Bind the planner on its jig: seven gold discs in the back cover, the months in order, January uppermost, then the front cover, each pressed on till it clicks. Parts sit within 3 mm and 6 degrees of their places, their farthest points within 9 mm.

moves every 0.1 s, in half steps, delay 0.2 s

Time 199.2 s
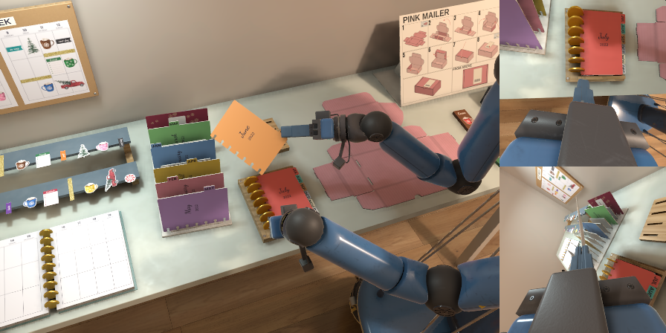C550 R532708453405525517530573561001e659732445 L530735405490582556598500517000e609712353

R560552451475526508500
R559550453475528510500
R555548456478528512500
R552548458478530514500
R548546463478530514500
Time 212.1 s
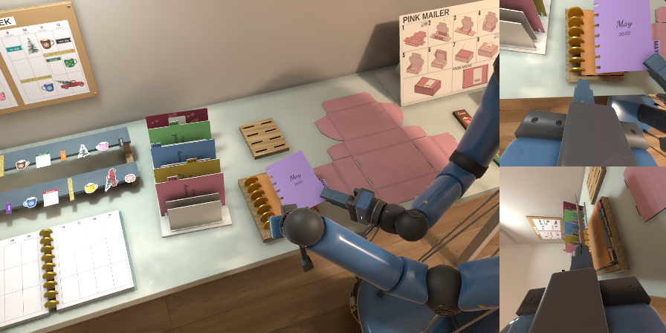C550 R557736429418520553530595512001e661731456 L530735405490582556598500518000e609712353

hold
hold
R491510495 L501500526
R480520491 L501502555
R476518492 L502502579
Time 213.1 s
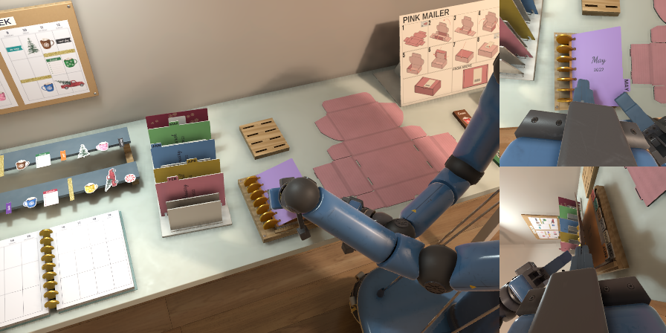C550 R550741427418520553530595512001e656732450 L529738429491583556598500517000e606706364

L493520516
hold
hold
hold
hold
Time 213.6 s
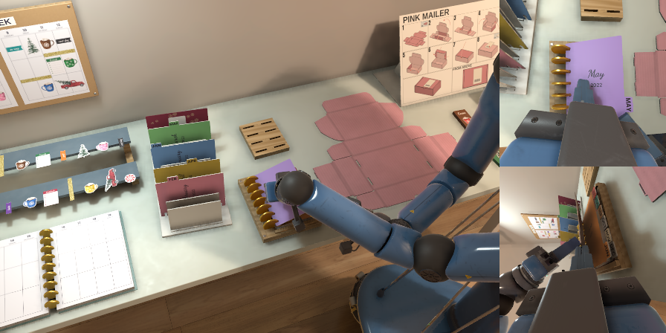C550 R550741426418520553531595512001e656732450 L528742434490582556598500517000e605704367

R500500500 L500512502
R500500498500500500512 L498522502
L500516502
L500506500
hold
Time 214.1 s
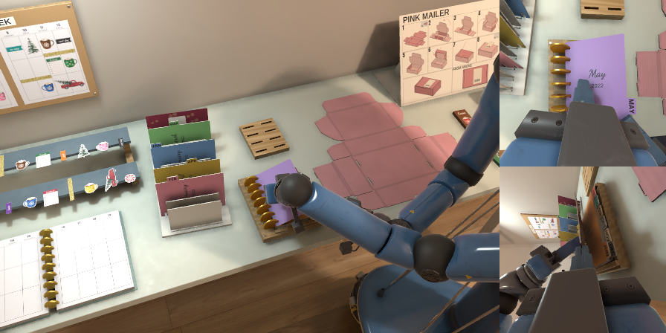C550 R550741426418520553531594511005e656732450 L528745434490582556598500517000e605704367

R502500502
R511508504502500502500 L502506500
R519516507 L504510499
R528516511502500502500 L504514499
R535510514502500502500 L502518500
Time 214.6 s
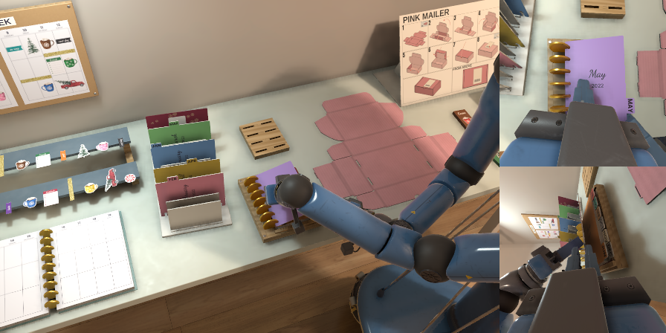C550 R552743427418519553530595512013e657732452 L528746434490582556598500518000e606705366

R539500515 L502522502
R539492515502500500500 L501522504
R527488516505494495500 L501528506
R511488518508488490500 L499534506
R494486521514482487500 L499536506
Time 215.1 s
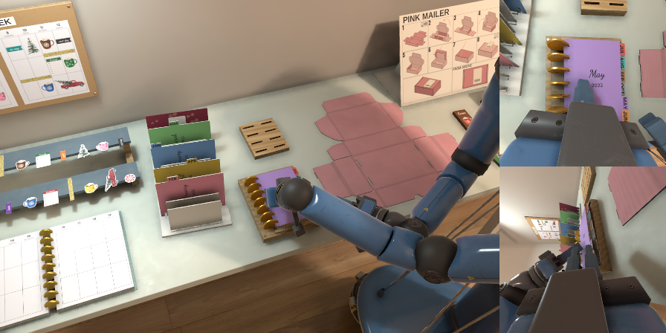C550 R562742430417518552530594516013e664730460 L529748434489582557598501518000e606705366

R482486523515478483500 L499532506
R470484524517476483500 L501510504
R461482521519474482500 L500482502
R457480520521474482500 L501450494
R457476520521472482500 L502428479
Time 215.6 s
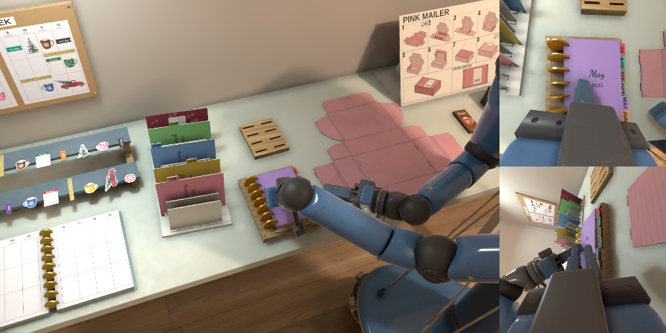C550 R557738436410524537538585537013e674727462 L528747435490583556598500518000e606705367

R453474521522472484500 L505444450
R447474520522472486500 L503468424
R439476521522472486500 L500486409
R435478522522472486500 L499496405
R435478522522470488500 L501498414
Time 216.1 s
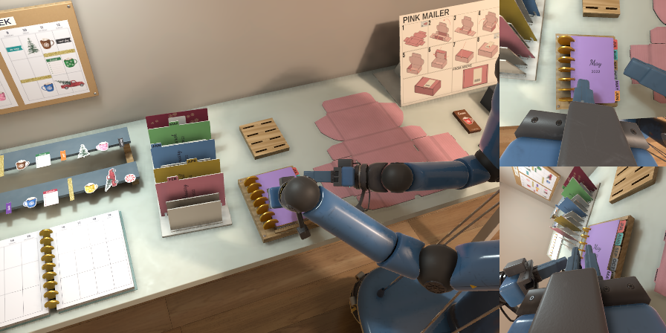C550 R543731442407532519537569562013e673729450 L529735420490582556598500518000e607709360

R435478522522470488500 L502498431
R434478520522470488500 L503498461
R434478518521468490500
R434480520521468490500
R436482519518468489500
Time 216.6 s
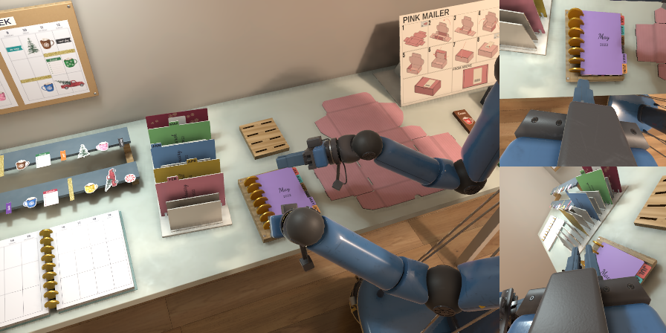C550 R524725448408540500522551583013e652732445 L530734405490582556598500518000e609712352

R438484517518468489500
R440484515519468491500
R444486514519468491500
R448488513518468489500 L500500500
R453492510518468489500
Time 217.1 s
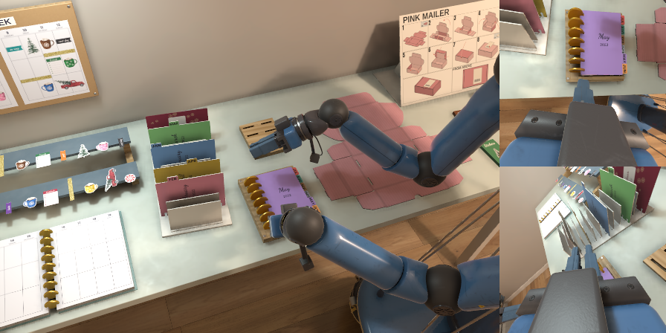C550 R507721453416550481499534594013e626729450 L530734405490582556598500518000e608712353

R459496507517472491500
R464498504513476492500
R470500503509482494500
R480504500506490497500
R487508496
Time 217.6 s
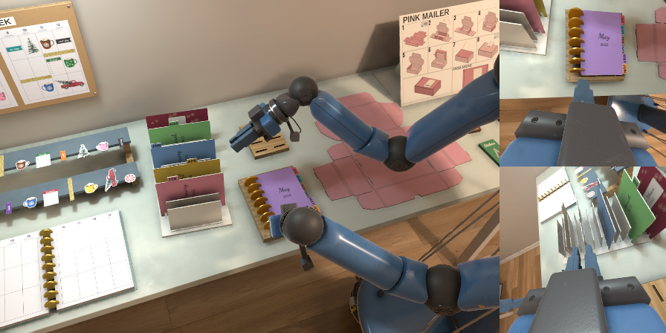C550 R496720455426560469477522595013e608721456 L529735405490582556598500518000e608712353

R493506495
hold
hold
hold
R487510496
R474522490
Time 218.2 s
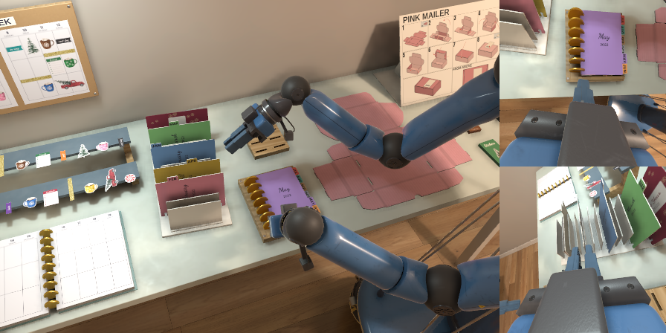C550 R494721454427561468476521595013e606720455 L529735405490582556598500518000e608712353

R467530484
R464532482
R465530484
R471522487
R484512493
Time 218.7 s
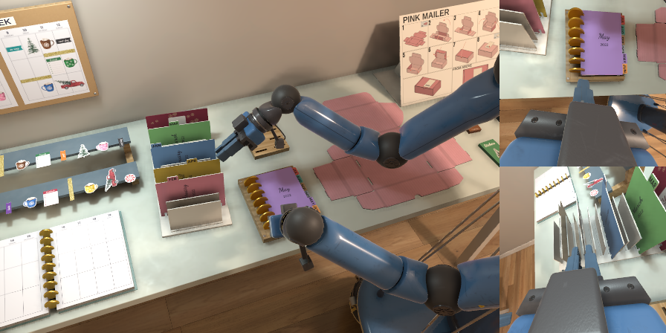C550 R486728451427561468476521595013e602718454 L529735405490582556598500518000e608712353

hold
hold
R502498500500500500487
hold
R500500500
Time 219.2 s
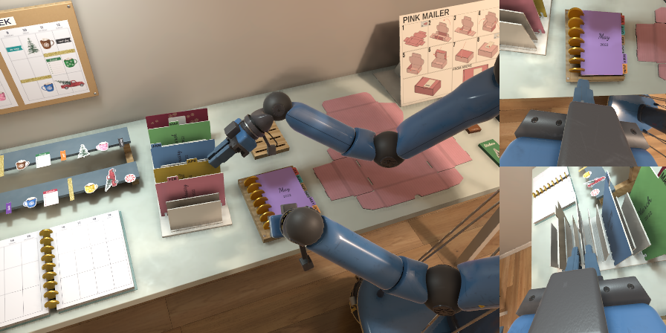C550 R483730449427561468476521595013e601717454 L529735405490582556598500518000e608712353

hold
hold
hold
R505484503
R509466506
R515448514
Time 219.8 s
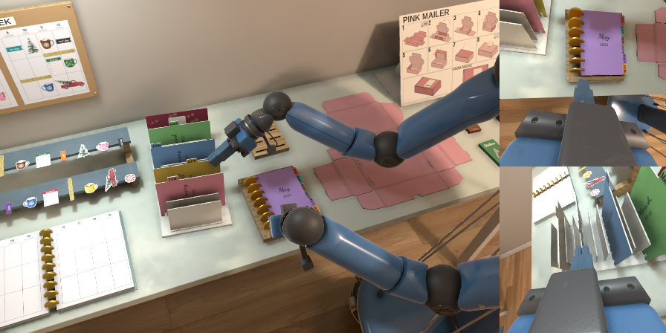C550 R483730449427561468476521595001e601717454 L529735405490582556598500518000e608712353

R520434519
R520428521
R520426521
R522426519
R522426521
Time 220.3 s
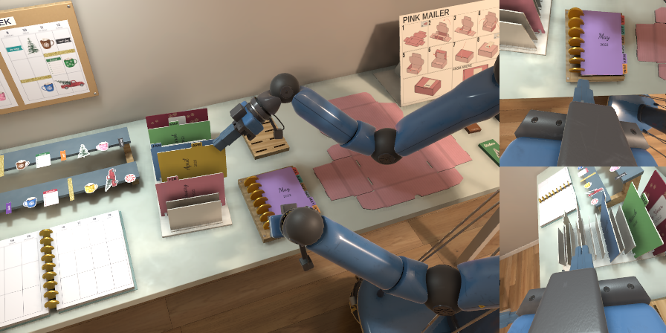C550 R488714454427561468476521595001e599715457 L529735405490582556598500517000e608712353

R520426521
R522428519
R525442514496508503500
R529460505491514506500
R534478496485520509500
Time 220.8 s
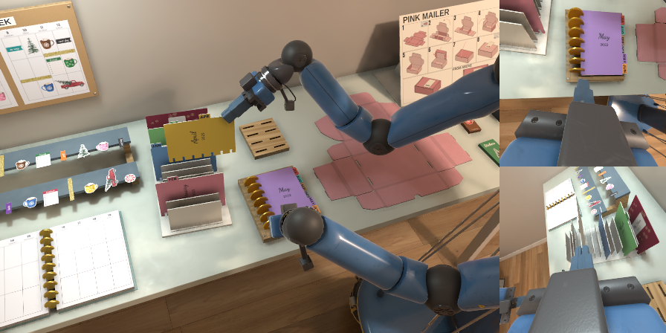C550 R494694459427561469477521595001e595711461 L529735405490582556598500518000e608712353

R537488491482524511500
R540498485480526512500
R541508481480528512500
R545516478480530514500
R546522476480530514500
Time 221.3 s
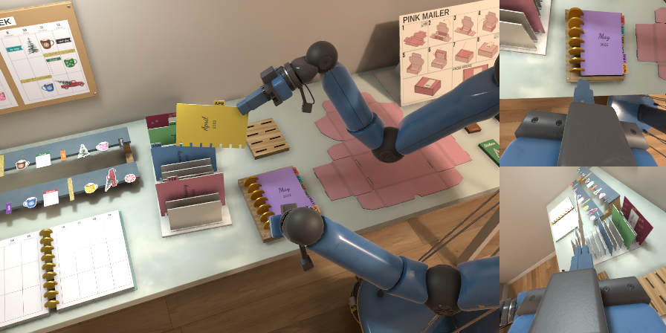C550 R504690457416549477495535594001e608721456 L529735405490582556598500517000e608712353

R550526475478528514500
R552530473478528514500
R552534473480528512500
R554538472480528512500
R556540472478530514500
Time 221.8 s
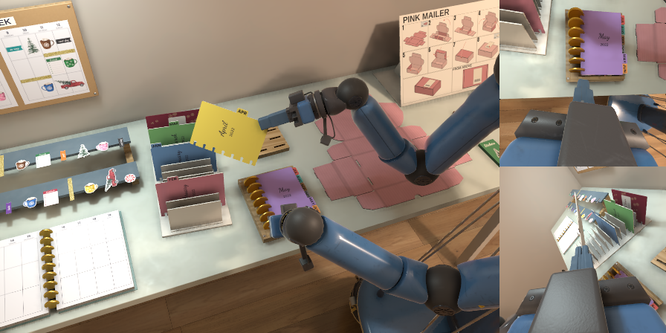C550 R517698450407535494515554583001e634731446 L529735405490582556598500517000e608712353

R556542470478530514500
R556542470480528512500
R556544472480528512500
R554546472478528512500
R552548473476528512500
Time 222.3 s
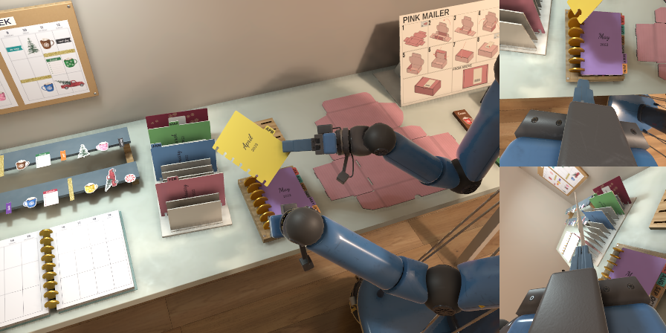C550 R533709442404525515528571565001e660732447 L529734405490582556598500517000e608712353

R552548475476530512500
R551544477478530512500
R547544478478530512500
R545544480478528512500
R539540481477526510500
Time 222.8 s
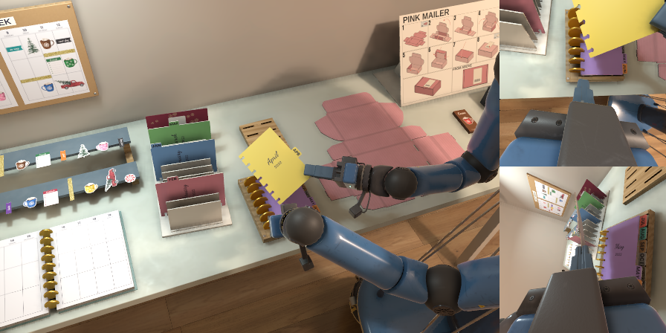C550 R547722435409520535534585539001e666730455 L529734405490582556598500518000e608712353

R533538482477526510500
R528534485481522509500
R520530488485516507500
R509524492490508504500
R499518496
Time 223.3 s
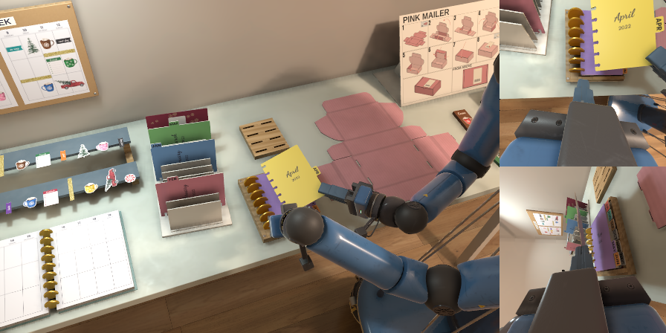C550 R557733430417520552531594515001e661731456 L529735405490582556598500518000e608712353

R498510500
hold
R500500500
hold
R498502498 L501500504
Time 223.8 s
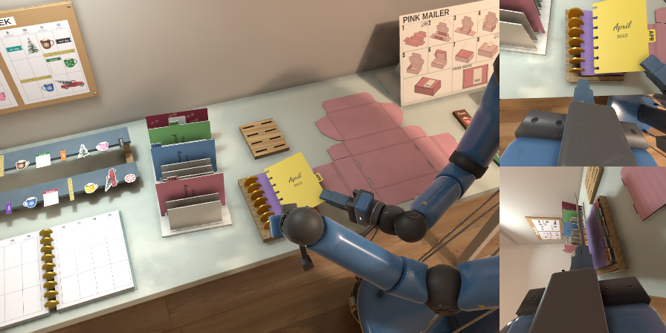C550 R557736429418520553530595511001e661731456 L529735405490582556598500518000e608712353

R491510495 L501500526
R484520493500502500500 L501502553
R478518492 L503502577
R476512490 L503504589
R478506492 L499510587
R483502493 L497518578
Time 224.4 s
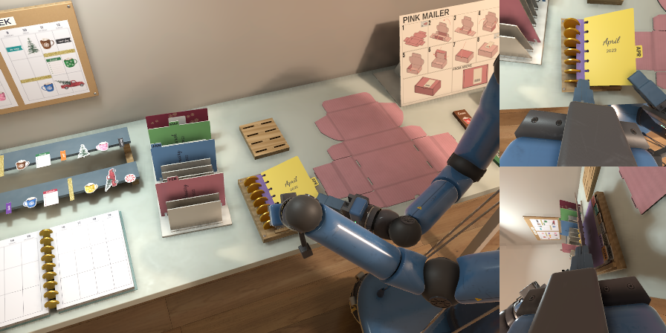C550 R553740427418520554531595511001e657732452 L530735418490582556598500517000e607709360

R489500496 L494526558
L490530536
L493520516
hold
hold
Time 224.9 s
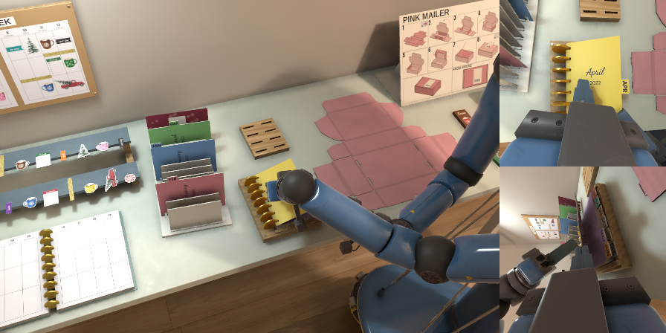C550 R550740426418520553531595511001e656732450 L528741434490583556598500517000e605704367

hold
L500512502
R500500500500500500512 L498522502
L500516502
hold
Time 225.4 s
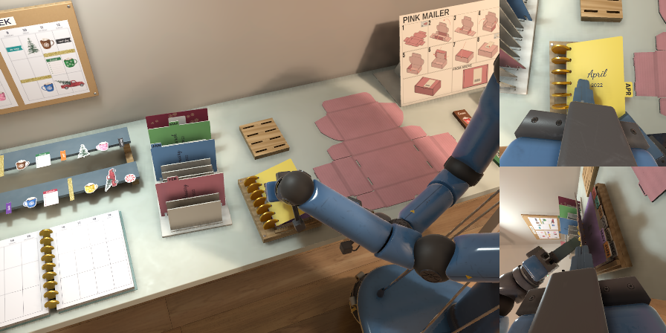C550 R550740426418520553531595511001e656732450 L528744434490582556598500517000e605704367

hold
L500504500
hold
R502500500
R509508503502500502500 L502506500
R519516507504500501500 L502510500
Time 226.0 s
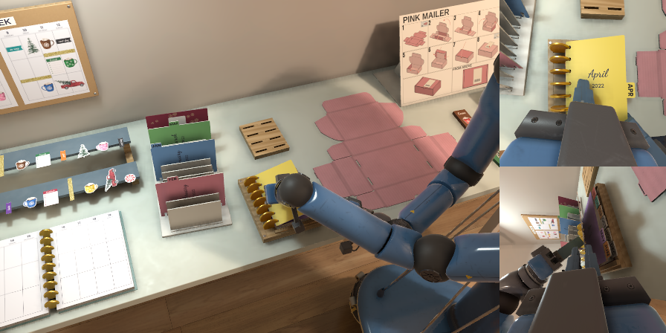C550 R550740426418520553531595511013e656732450 L528745434490582556598500517000e605704367

R528516511504500501500 L502514500
R537510512 L502518502
R541500513 L502522502
R538492518502498500500 L501522504
R522486521505492495500 L501528504
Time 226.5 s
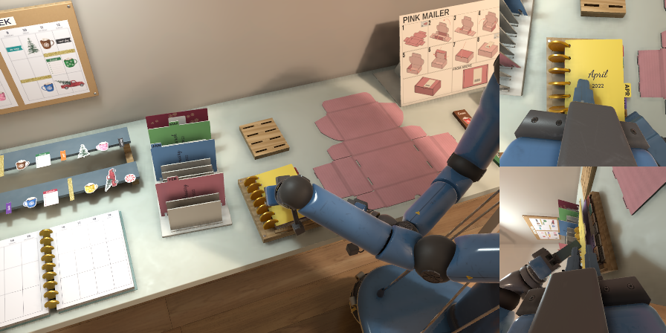C550 R557744429418518554530595513013e661731456 L528747435490582556598500518000e606705366

R501484526508486488500 L501534506
R481484532509480484500 L501536506
R468482536513476481500 L501532506
R456480540515474479500 L501510504
R449478544517474479500 L500482502
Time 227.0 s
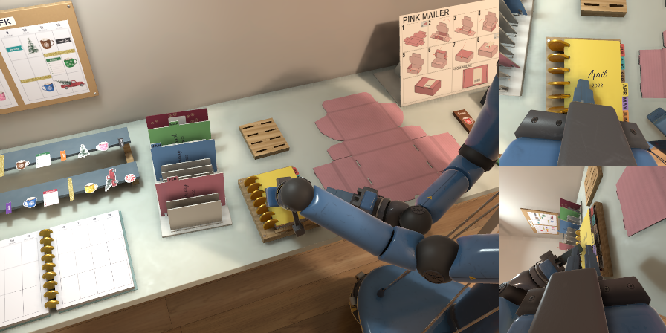C550 R560739435413522544536590524013e671728462 L528747435489582557598501518000e606705366

R445476544519472480500 L501452494
R445472544520472484500 L502428479
R441470547520474488500 L505442450
R435472548523476490500 L503468424
R430476551523474490500 L500488409
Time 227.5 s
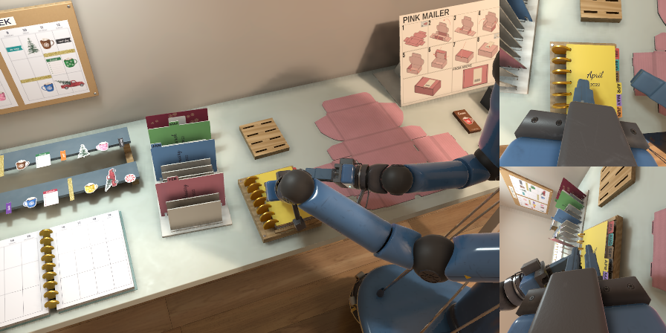C550 R545733447409532527541577548013e673729449 L529737432490582556598500517000e605706365

R428478553523472490500 L499496405
R428476553523470492500 L501498414
R428476553521468494500 L502498431
R430480553519468495500 L503498461
R430482553519468493500
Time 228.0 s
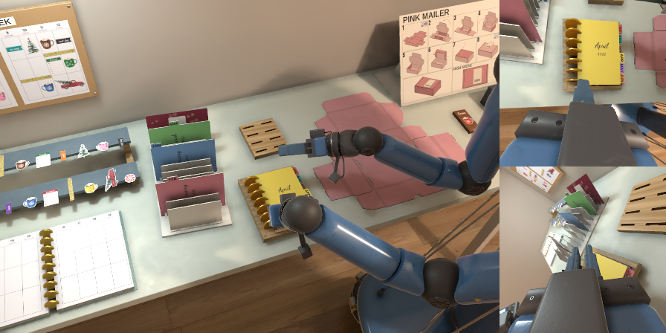C550 R526726462407536510531562572013e652732444 L529734408490582556598500518000e608711353

R432482553521468492500
R434484552519468491500
R436488550519468491500 L500500500
R439488547519468491500
R443490545520468488500
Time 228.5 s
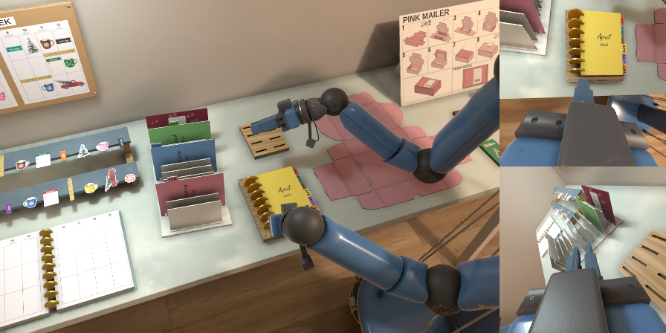C550 R507721477410542488510546588013e624727456 L529734405490582556598500518000e608712353

R446492542520470488500
R452496537520472488500
R457498532520472488500
R464500525519476491500
R471504517513482494500
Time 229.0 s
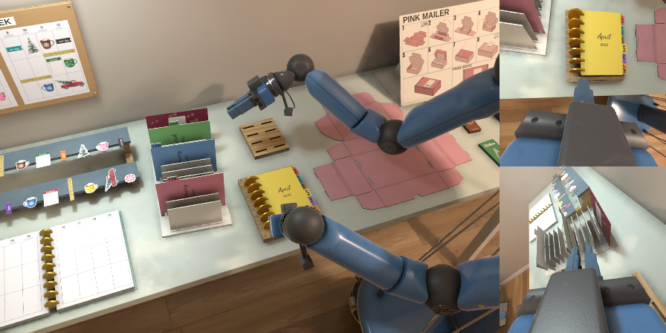C550 R491719488421555472486528595013e602714470 L529734405490582556598500518000e608712353

R479506508508490497500
R486508500
R493506497
hold
hold
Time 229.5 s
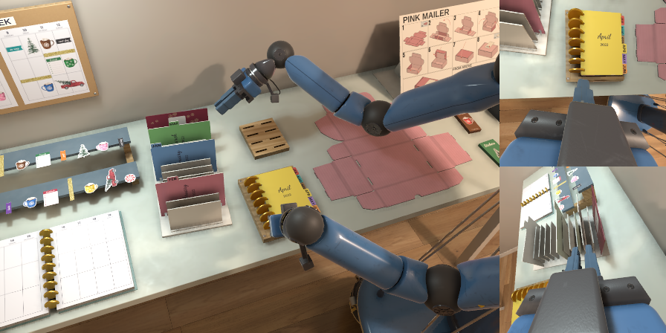C550 R485721491427561468476521595013e596708474 L529734405490582556598500518000e608712353

hold
R487510494
R474522488
R467528484
R464530482
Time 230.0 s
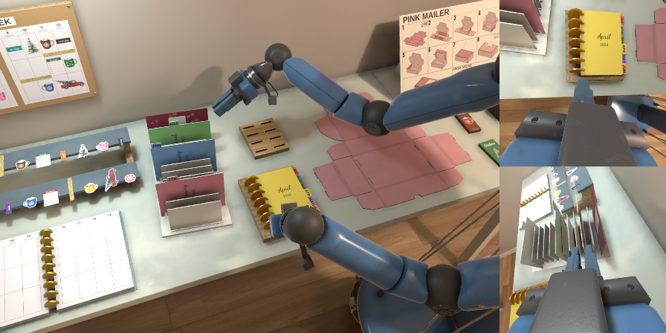C550 R482723490427560468476521595013e594707473 L530734405490582556598500518000e608712353

R465528484
R471524487
R484514493
hold
hold
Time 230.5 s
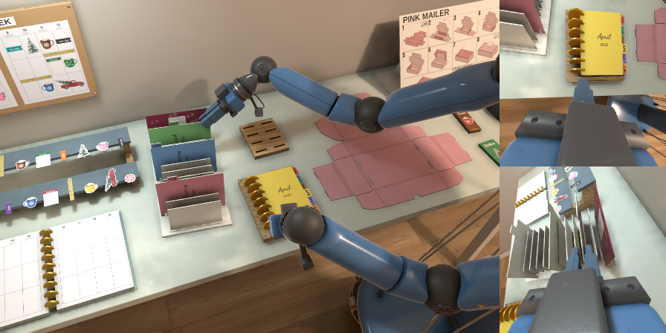C550 R474730486427560468476521595013e589703472 L529734405490582556598500518000e608712353

R502498500500500498487
hold
hold
hold
hold
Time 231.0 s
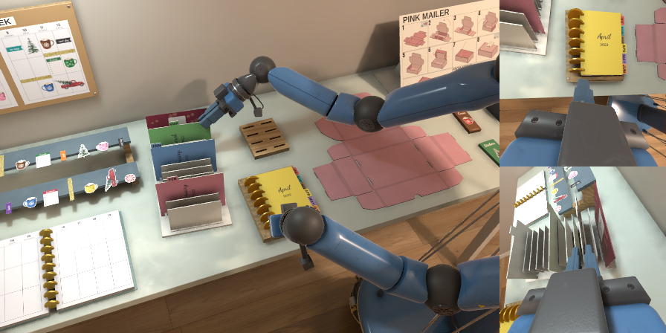C550 R474730486427561468477521595001e589703472 L529734405490582556598500518000e608712353

hold
R505484503
R510466508
R515448514
R519436517
R522428521
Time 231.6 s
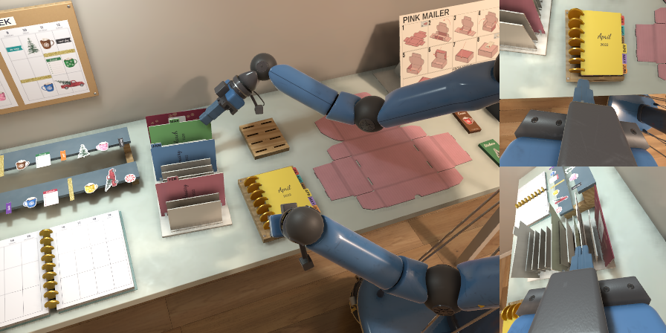C550 R475725487427561468477521595001e590703473 L529734405490582556598500518000e608712353

R522426521
R520426521
R520426521
R522426521
R522428519
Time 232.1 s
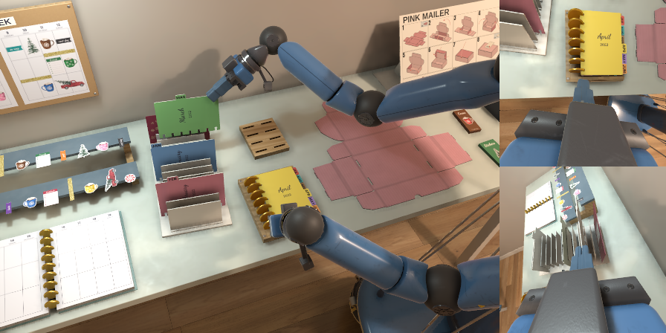C550 R481706493427561468477521595001e589700477 L529734405490582556598500517000e608712353

R526440508497506505500
R531458492491514508500
R537474481485522509500
R542486472481526509500
R544498464480526512500
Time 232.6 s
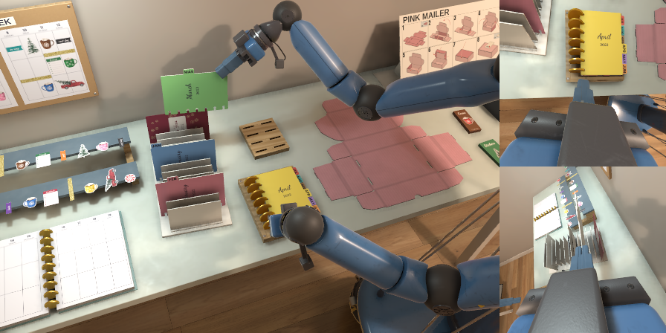C550 R488690494423557471483525595001e592703478 L529734405490582556598500517000e608712353

R547506455480528514500
R552512450480530514500
R556518448480528514500
R557524443480528514500
R557530441478528512500
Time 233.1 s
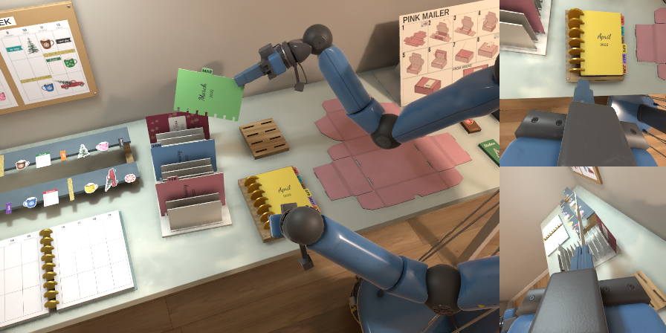C550 R502691483411543485505542591001e610720464 L529734405490582556598500517000e608712353

R560534439478530512500
R562536438480530512500
R562540436480528512500
R562542436477528510500
R564544438477528510500
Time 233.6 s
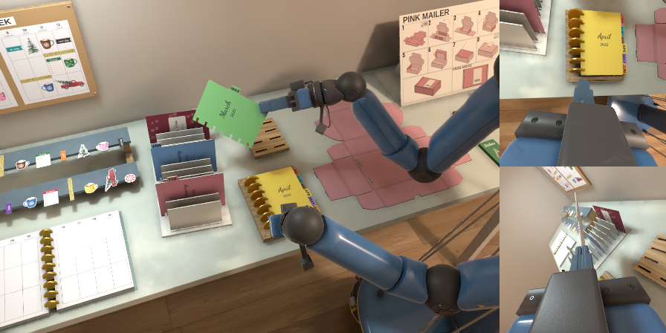C550 R518700467405531504523560577001e638731447 L529734405490582556598500517000e608712353

R564546438477528510500
R563548440475528510500
R561548441475526510500
R559548445477526510500
R556548448476528512500
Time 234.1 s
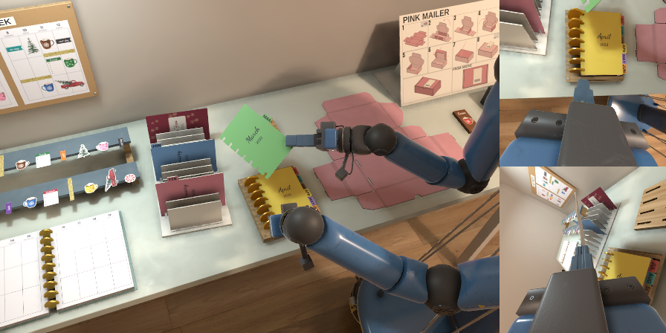C550 R536713449406526523534577554001e665731447 L530734405490582556598500517000e608712353

R552546450476528514500
R551546454478528514500
R546544459480528514500
R538540465482528511500
R530536472483524509500
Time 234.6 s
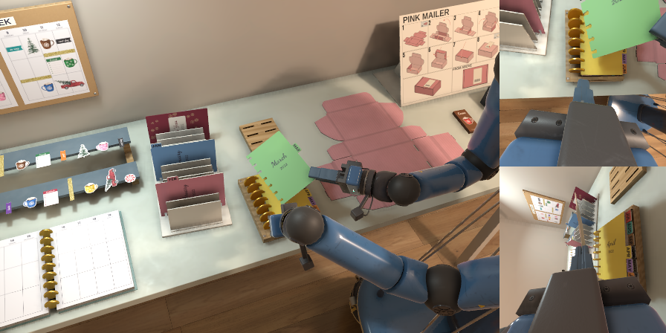C550 R551726435411521541534590527001e666730457 L530734405490582556598500518000e608712353

R522532478487520508500
R510526488493512505500
R501520496
R498510500
hold
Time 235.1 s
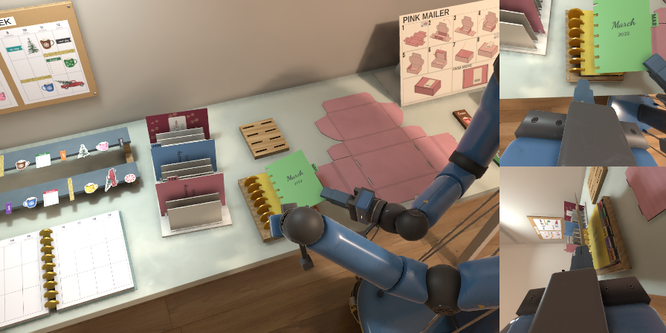C550 R557735429418520553530595512001e660731455 L529734405490582556598500518000e608712353

hold
hold
R493512495 L501500526
R484522493 L501502555
R478518492500498500500 L501502577
